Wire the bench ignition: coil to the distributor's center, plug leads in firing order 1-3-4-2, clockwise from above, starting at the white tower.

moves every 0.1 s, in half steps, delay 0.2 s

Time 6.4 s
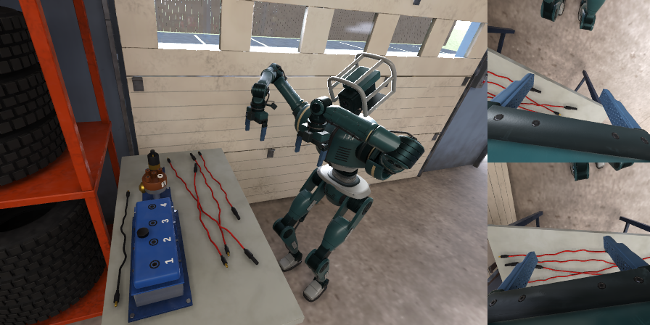C532 R526640532500600500558500419110e547582604 L577630471500600500557500418110e631589420

hold
R498500501
R494498507498506501500
R487496515496514502500
R480492524496520502500
R475490533494528501500e514512531
R470492541490536502500e518518540
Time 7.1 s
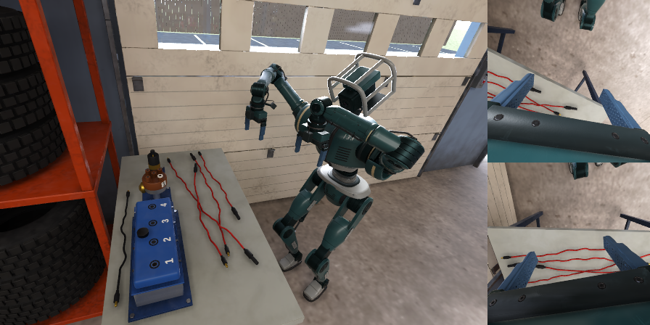C532 R524639533499600498554499416110e547583606 L577630471500600500557500418110e631589419

R464494548489542500500e518526547
R463496555488548499500e517534549
R464500557486552498500e519542553
R466508557484554494500e516550552
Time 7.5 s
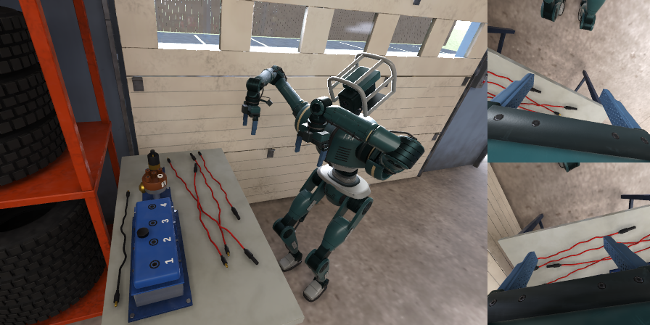C532 R517637542497600492530493405110e551588615 L577630471500600500557500418110e631589419

R470518555483554490500e512560547
R473526547481554487500e510566542
R475532537482552484500e504572533
R480538524483550481500e494574522
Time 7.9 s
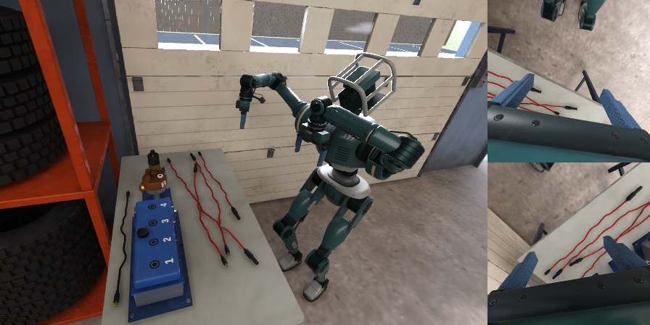C532 R510639555497598480488480403110e554599626 L577630471500600500557500418110e631588419

R482544510484546479500e488574512
R484546494488540477500e482574504
R489546479490534476500e472570491
R492544466491530475500e471570484
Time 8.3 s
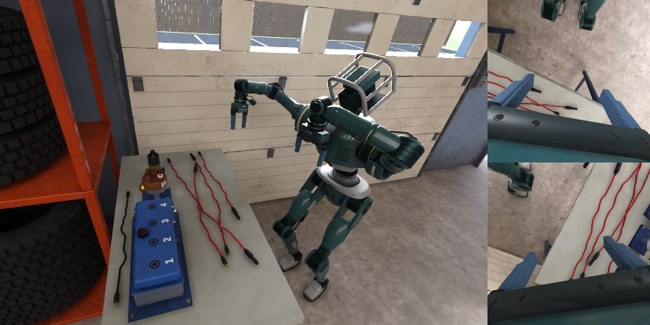C532 R505647561501594467449472419110e554616632 L577630471500600500557500418110e631589419

R495538459495526478500e467560475 Le500500500
R496532451496522482500e467548471
R498524442498520481500e462542462
R500520445500514485500e466532462
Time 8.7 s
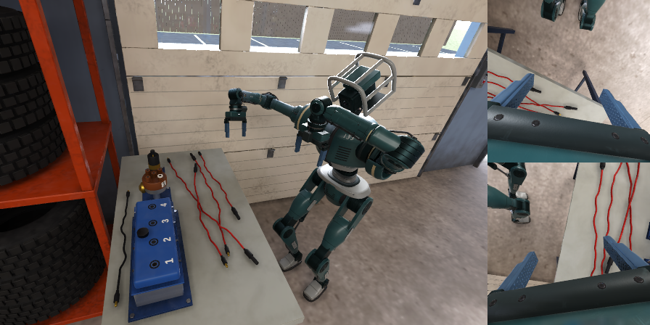C532 R503657554509591460427478435110e547631628 L577630471500600500557500418110e631588419

R501514452501512488500e472522466
R502510455502510490500e476516469
R503506462504506494500e476506469
R503504468505504496500e484506479
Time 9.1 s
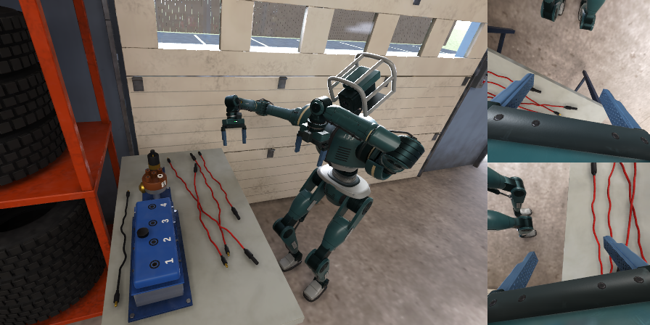C532 R503662542515589458418488445110e540638620 L577630471500600500557500418110e631588419

R502502479501504497500e488502483
R501502488e494500492
R500500496
R499500498500500500500
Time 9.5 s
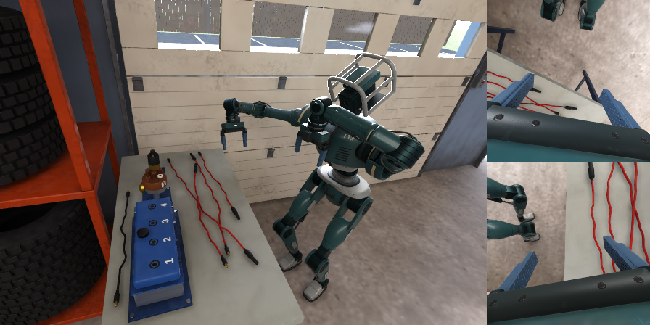C532 R503663535517590460415492448110e535640614 L577630471500600500557500418110e631588420

R500500500
hold
hold
B504498506
B511495517
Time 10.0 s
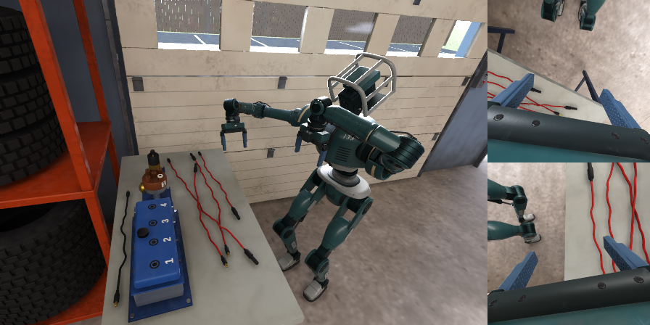C532 R503663534517590459415493448110e535640614 L577630471500600500557500418110e631588420

B519491529
B527487541
B534484551
B540482560
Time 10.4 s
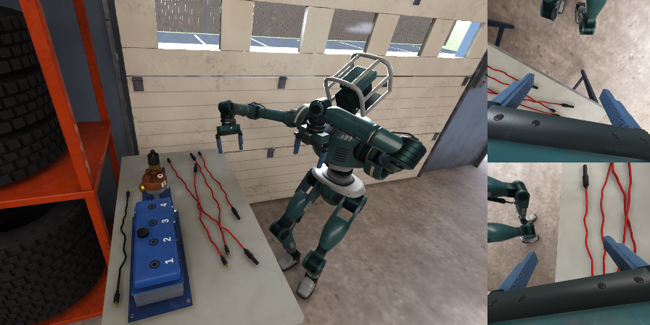C532 R497663524519590460418492443110e526640608 L575630466500600500563500422110e632588418

B544481566
B547480571
B549479574
B550479574
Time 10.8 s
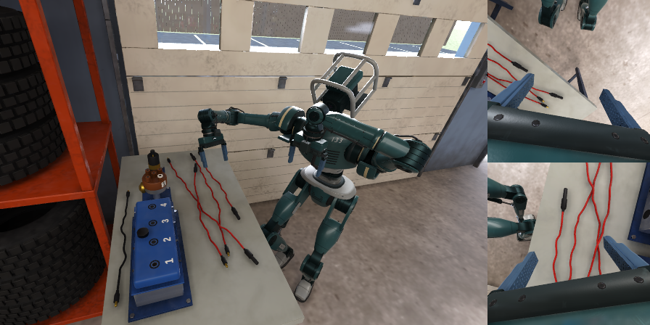C532 R481663492527590465431493428110e496640582 L569630449500600500576500435110e634588414

B548479572
B545480568
B541482562
B536485554
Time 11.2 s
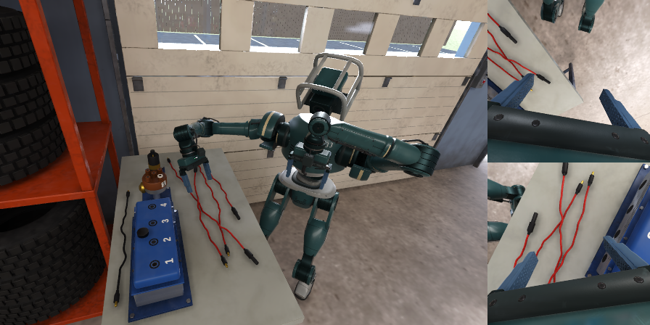C532 R471663450534590472449493414110e465640541 L566630429500600500589500454110e637588409

B529487545
B521490533
B513493521
B506497509
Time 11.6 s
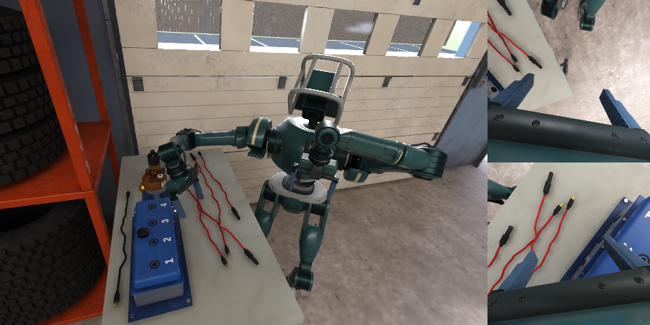C532 R470663421538590478463493407110e448640506 L567631414500600500595500469110e641588406

hold
hold
hold
hold
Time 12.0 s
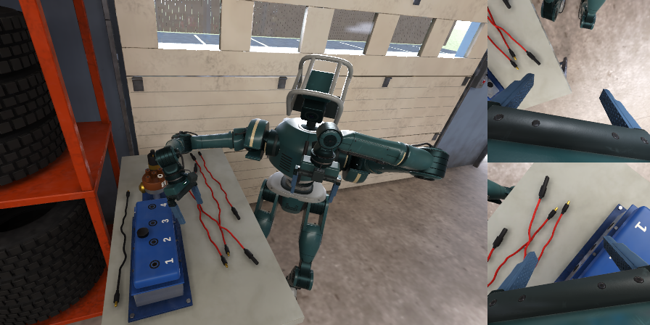C532 R470663416538590479466493406110e445640498 L567630412500600500596500472110e642588405

hold
hold
R487496510503504503460 L509504496497492499500
R470492522510510507460 L520512491495484498500
R443486538513516510460 L538522483491476495500
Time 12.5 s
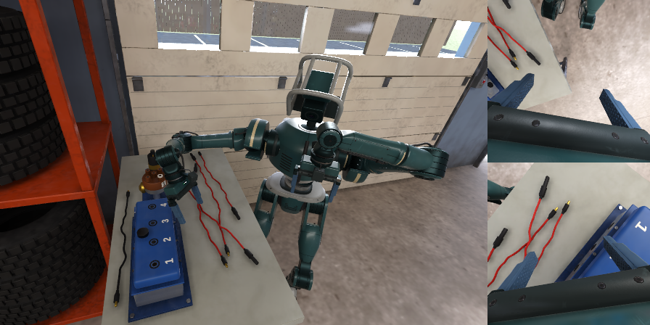C532 R470663416538590479465493407110e445640498 L568630412500600500596500472110e642588405

R421482554516520512460 L553530477490470493500
R412478563519522513460 L559534476489468494500
R410476564521524513460 L561534475489468494460e548506510
R410478564519524513462 L561534475488468492460e544506511
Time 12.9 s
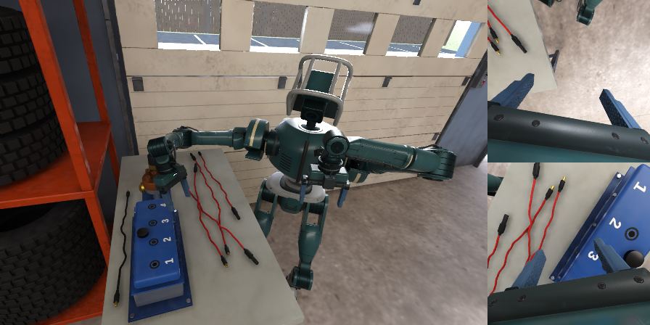C532 R456659426528595485453499411076e445636503 L577636408505600494600495492110e648589406

R415480561518520512500 L558534477488470492460e540508511
R433486547515516509500 L545526483491476495460
R455492531510512509500 L531516486494482496460
R465494524508508508500e500482509 L524514490497486497460e508502503
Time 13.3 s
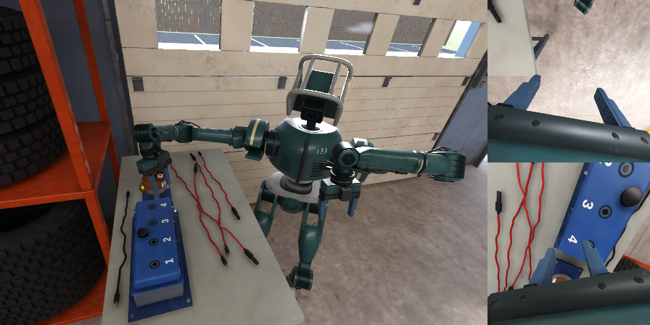C532 R437655440519598494439507421040e445633509 L590644402512598486598490516085e658591408

R465494524507508506500e500474511 L523514492497488497466e515504504
R465494524507508506500e502476510 L525512491495488498500e509504505
R466494526509508505500e501480508 L524512490497488497500e515506504
R466496526509508505500e503484507 L522512490497488497500
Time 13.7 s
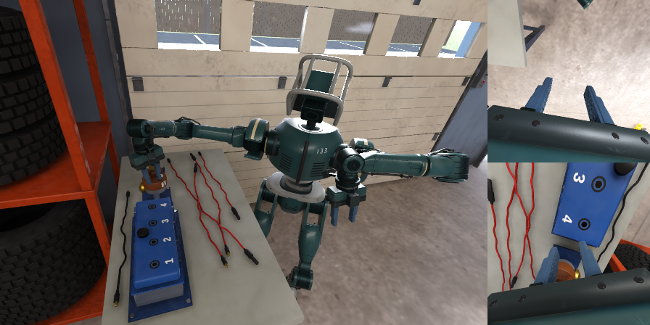C532 R428653446514599499433508426033e445629511 L596647400515598485596489527049e662592409

R467496523507508506500e501482506 L523514492495488498500e508500503
R467498523507508506500e502482505 L523512492495488498500e514510502
R467496523507508506500e502484505 L522512490497488497500e514514502
R458494529510512507500e502480504 L527516488496486495500e518510505
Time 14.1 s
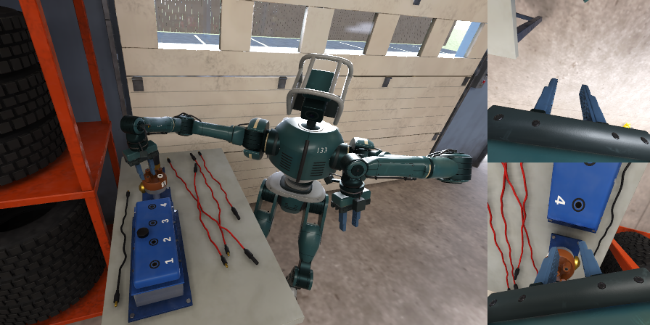C532 R421652451510599504428510431033e445625512 L601649398519597483592489537038e666593410

R442494543513514510500e503476501 L539520485492480497500
R433496551514516511500e503476501 L547526484491476495500
R423498558516520512500e501482493 L553530481490472493500
R414500562519522513500e497488479 L558532477489468494500
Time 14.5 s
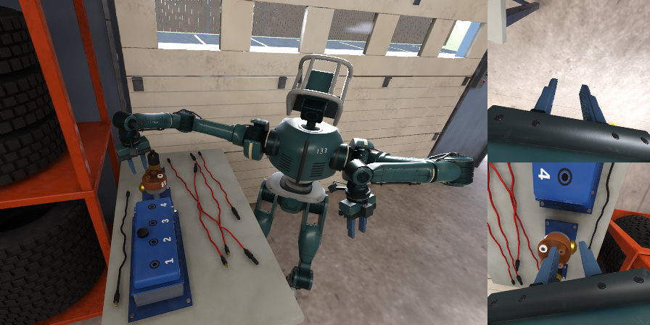C532 R410651459505599511422511439033e446621513 L608654395524595481586489549038e670596411

R413512565521522513500e500492476 L560534478489468494500
R414524564519522513500e498492470 L562534477488468492500
R422546556520522515500e496504467 L562534477488466492500
R434568549520522515500 L560534478489466494500
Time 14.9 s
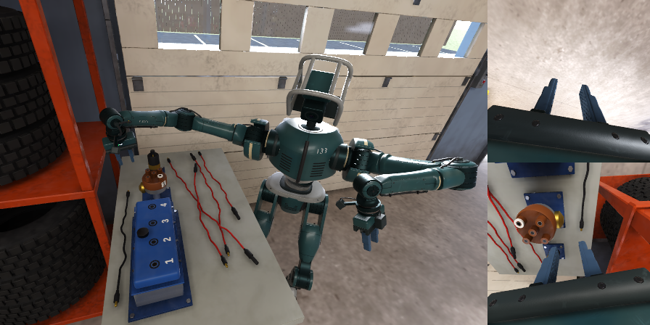C532 R391653473500597524411511455033e446617510 L621661390533592480571490569038e676601413

R454586535520520515500 L560534478489468494500
R472598521519520513500 L560532478488468492500
R488606512519522513500 L556530482488468492500
R496604506517522514500e496542467 L547526484489468494500
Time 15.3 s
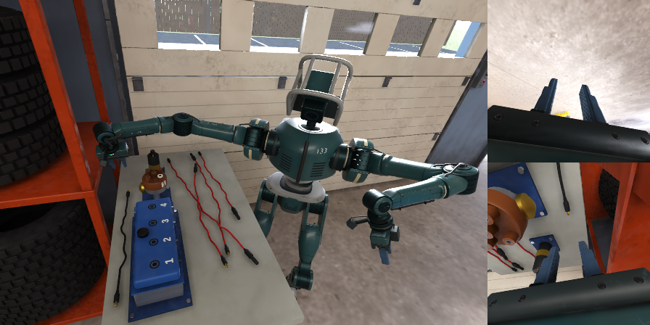C532 R379668483495592539404507472033e445619503 L635668385542589482550494586038e683606416

R499594503514518511500e500546465 L535518489490474493500e503506501
R501582502510512509500 L521510493493482494500
R501562502506506504500 L509504496497490497500
R500536500
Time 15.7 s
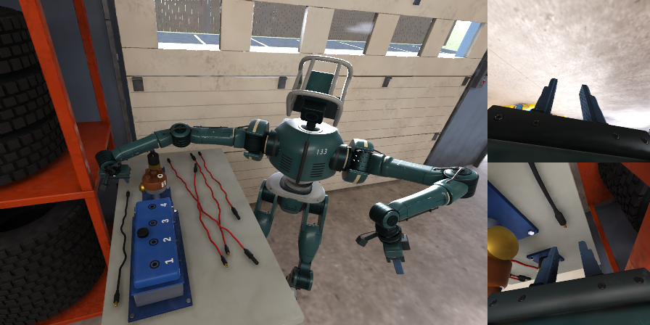C532 R378690484494586551401501487033e445628494 L644673381550585485530499595038e685610417

R499516498498500501500
hold
hold
hold
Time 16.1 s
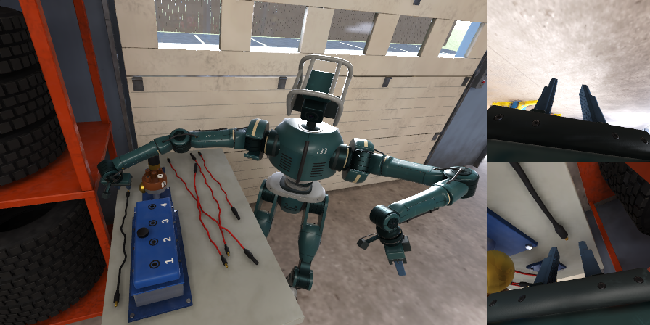C532 R378697484494585553401500489033e446633490 L645674381551585486527500596038e685610417

R505510502500498500504
R511522506499496498500
R510530509499496498500
R507534506500496500500
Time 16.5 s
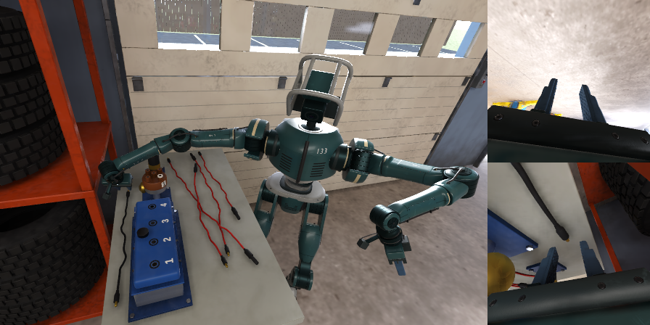C532 R379699485493585553401500488037e445633491 L645674381551585486528500596038e685610417

R505534502
R503530501
R500520500
R500512500
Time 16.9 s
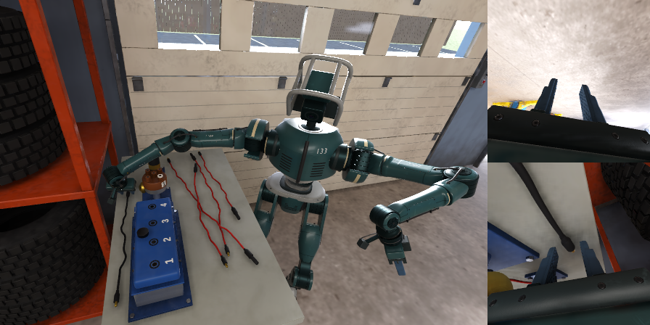C532 R381706486492585552401500486037e445634494 L645674381551585486528500596038e685610417

hold
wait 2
R499502498500500500462
R499500498
hold
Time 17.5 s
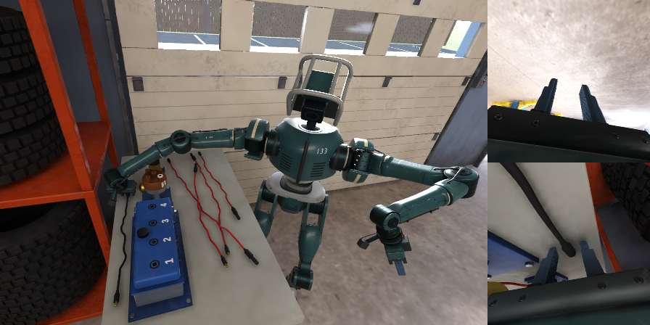C532 R380708486492585552401500486037e445636492 L645674381551585486528500596038e685610417

hold
hold
hold
hold
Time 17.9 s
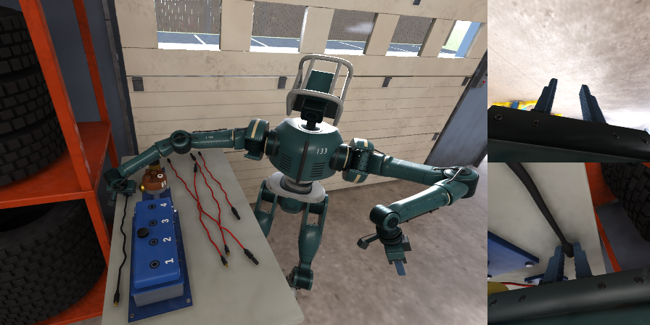C532 R380708485492585553401500486015e446636492 L645674381551585486528500596038e685610417

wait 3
R499502503
hold
hold
R499486503
R499466503
R500434500
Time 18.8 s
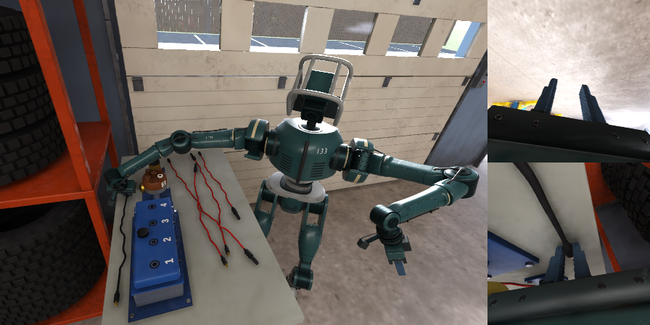C532 R380708485492585552401500486014e446636492 L645674381551585486528500596038e685610417

R502406499
R502394499
R500394500500500500500
R499394498499498507500
